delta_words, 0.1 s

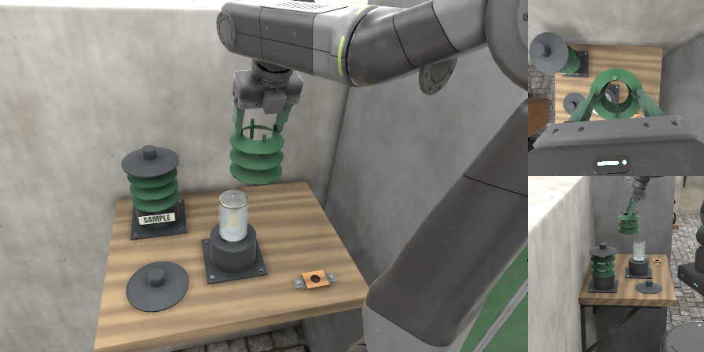R 7 300 604, -12 94 31, 93 0 36, 76. Camera 596, 3 56 83, 100 -6 0

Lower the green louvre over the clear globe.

R left 20 up 10 near 33 ccw 9 close 5
